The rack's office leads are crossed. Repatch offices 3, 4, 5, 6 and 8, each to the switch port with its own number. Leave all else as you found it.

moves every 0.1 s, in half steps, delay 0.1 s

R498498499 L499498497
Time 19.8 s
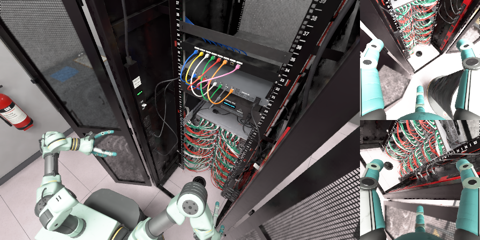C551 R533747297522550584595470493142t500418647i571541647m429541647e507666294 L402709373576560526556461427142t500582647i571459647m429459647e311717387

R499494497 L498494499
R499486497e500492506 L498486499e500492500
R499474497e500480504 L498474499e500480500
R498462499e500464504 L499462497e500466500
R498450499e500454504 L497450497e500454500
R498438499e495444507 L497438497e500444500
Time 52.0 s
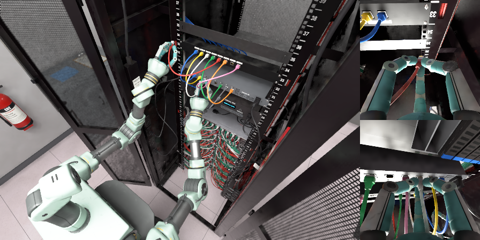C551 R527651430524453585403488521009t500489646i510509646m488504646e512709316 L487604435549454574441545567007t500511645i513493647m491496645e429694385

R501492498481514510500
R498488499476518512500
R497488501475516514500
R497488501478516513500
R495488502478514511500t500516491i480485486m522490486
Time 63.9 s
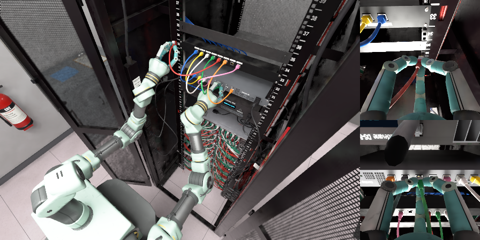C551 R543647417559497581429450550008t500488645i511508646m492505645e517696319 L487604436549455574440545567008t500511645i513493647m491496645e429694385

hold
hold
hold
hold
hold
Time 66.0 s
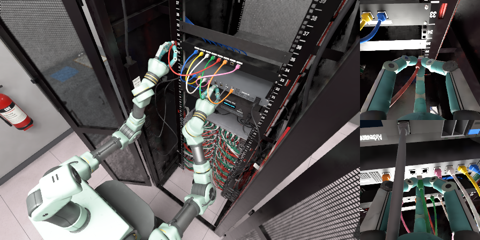C551 R538649416546471584418449527008t500487645i511508646m492505645e521707311 L487604435549454574440545567008t500511645i513493647m491496645e429694385

R491508511529476486500
R491506511524480488500
R493506508516486491500
Ri475484481
R494498498
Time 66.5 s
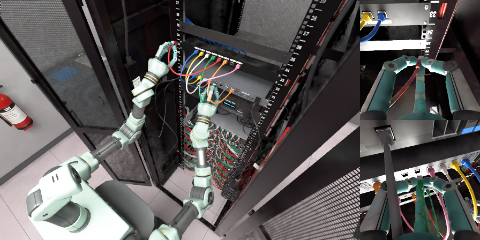C551 R537650419530452583412453505008t500487645i511508646m492505645e518714309 L487604435549454574440545567008t500511645i513493647m491496645e429694385

hold
hold
hold
R502494501501502496500
R506494507500504494500
R507494509
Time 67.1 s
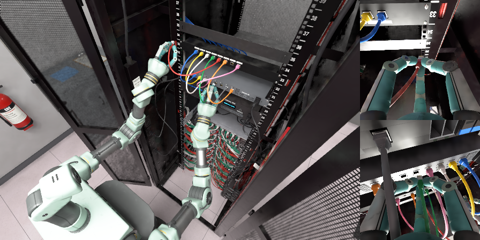C551 R536650419528450582411454503008t500487645i511508646m492505645e517715310 L487604435549454574440545567008t500511645i513493647m491496645e429694385

R507496509
hold
R503500499
R502500494
R505504493
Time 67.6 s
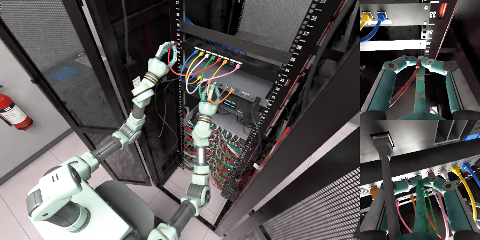C551 R538650422528450582410456504008t500487645i511508646m492505645e515714312 L487604435549454574440545567008t500511645i513493647m491496645e429694385

R506504491
R506504491e501502498 Lm520512487
R503498493491508505500e524480494
R501494496481514510500
R500490500475518514500
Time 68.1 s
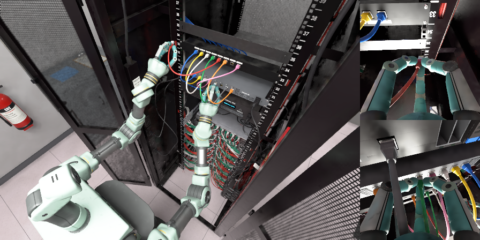C551 R539651421529450582410456505008t500487645i511508646m492505645e516714311 L487604435549454574440545567008t500511645i513493647m491496646e429694385

R499490502473516513500
R497490503476516512500
R497490503478514511500
R497490503480514511500
R498490506480514513500
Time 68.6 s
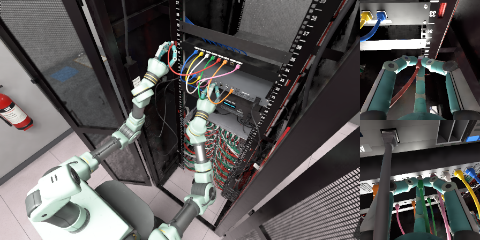C551 R538650422541466585416451521008t500487645i511508646m492505645e521706312 L487604435549454574440545567008t500511645i513493647m491496646e429694385

R498488506480514513500
R497488507480514513500
hold
R500492504
hold
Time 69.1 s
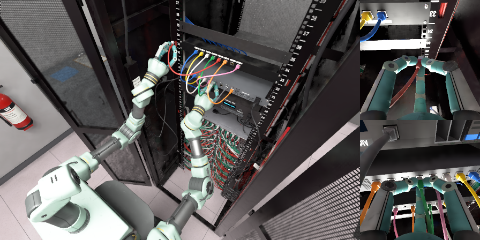C551 R538648422551480584422448535008t500487645i511508646m492505645e518701317 L487604435549454574440545567008t500511645i513493647m491496646e429694385

hold
hold
R506498507497502501500t500523486i470481475m528484476
R511500511496502499500t500524484i469480472m529483474
R516502515494502498500i468480472
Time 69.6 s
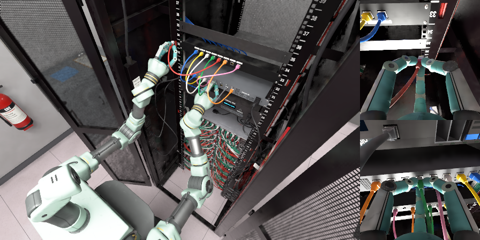C551 R538648423552482584423448536008t500488645i511508646m492505645e517700317 L487604435549454574440545567008t500511645i513493647m491496646e429694385

R520504519493502497500
R525508523493502497500
R528508526492504499500
R526506528487508506500
R520502525483512510500
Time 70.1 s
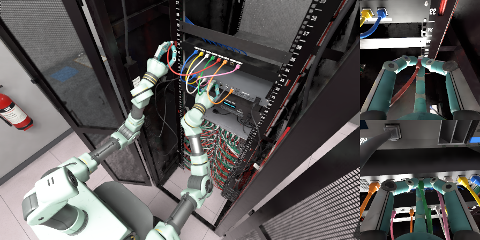C551 R540648424552483584422451538007t500489643i509510646m491506645e517698318 L486603434549454574440545567008t500511645i513493647m491496646e429694385

R512498518483512510500
R505496509 L505504509
R496494499
R490492492
R489490489 Li469518474m521511486
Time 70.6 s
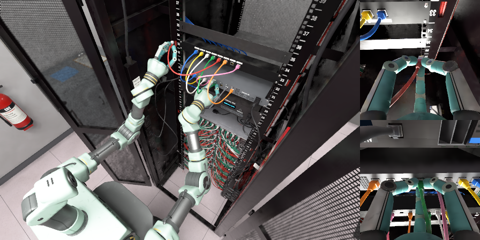C551 R539648424556492583425451545007t500488644i509509645m491505645e515695320 L487604435549454574440545567008t500511645i513493647m491496646e429694385

hold
hold
hold
hold
hold
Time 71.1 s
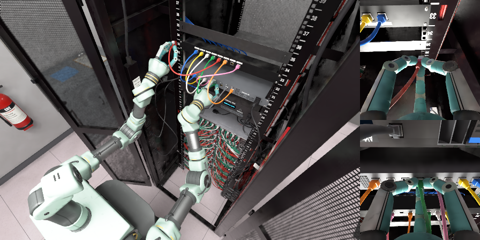C551 R539648424557492582426451546007t500488644i510509646m491505645e515695321 L487604436549455574440545567008t500511645i513493647m491496646e429694385

R497494497
R501498503502500501500t500519489i476484481m523487482
R503498503t500507497i491494495m509495495
Rt500499500i501500500m499500500
Rt500498500i502501500m498501500
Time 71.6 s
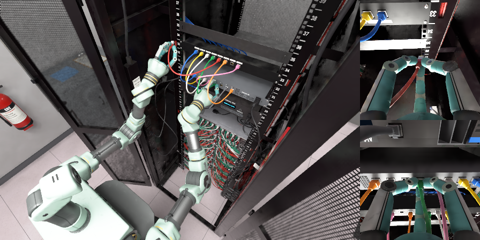C551 R539648424556491582426451546009t500487645i510509646m491505645e515696320 L487603435549454574440545567008t500511645i513493647m491496646e429694385

hold
hold
R500498500500500500500t500496500i503502500m498501500
R492500488506502496500m497501500e505510493
R482500475515504491500t500495501i504502501
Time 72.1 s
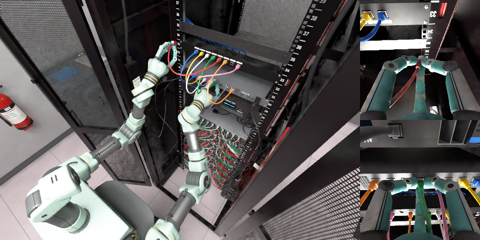C551 R539648424556491582426451545014t500485644i512510645m488507645e515696320 L487604435549454574440545567008t500511645i513493647m491496646e429694385

R473500465523506486500t500498500i503502501m499501500
R469498459526506483500t500501500i502501500m498501500
R478500459526504483500t500500501i502500500m497502501
R487506462525502482500t500498501i502499500m496502501
R497512471525500482500t500497501m497502501
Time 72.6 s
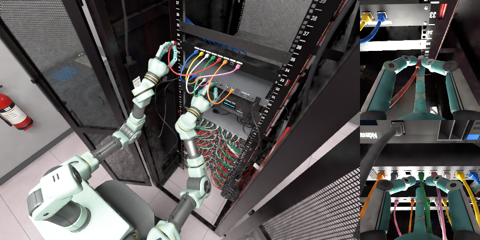C551 R536648418557473578422452540021t500482645i516512646m485509645e515704317 L487604435549454574440545567008t500511645i513493647m491496646e429694385

R503520477525500482500t500498501
R501534481525500482500i501499501m498501501
R495548485525500482500
R488558487525500482500
R485558490522500483500e483544483
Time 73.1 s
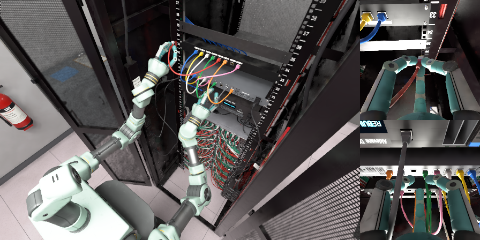C551 R536654414553454572417455533026t500479646i518511647m482510647e516713312 L487604435549455574440545567008t500511645i513493647m491496646e429694385

R488544493
R491522494509500493500
hold
hold
hold
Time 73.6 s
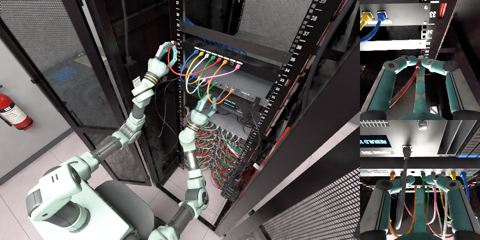C551 R534661414550445567414458529026t500479646i518510647m481510647e513720309 L487604435549454574440545567008t500511645i513493647m491496646e429694385

hold
hold
hold
R501498498
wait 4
R526496478501500498500
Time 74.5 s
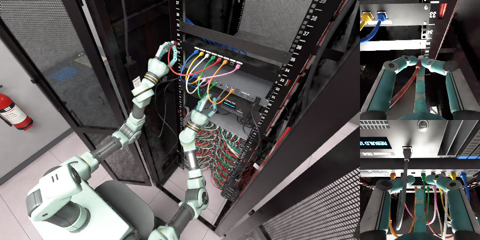C551 R534661414550445567414458529026t500479646i518510647m481510647e513720309 L487604435549454574440545567008t500511645i513493647m491496646e429694385

R554496461
R585496444503500497500
R599496436503500497500
R593494440503500497500e560494447
R576492451e549490457
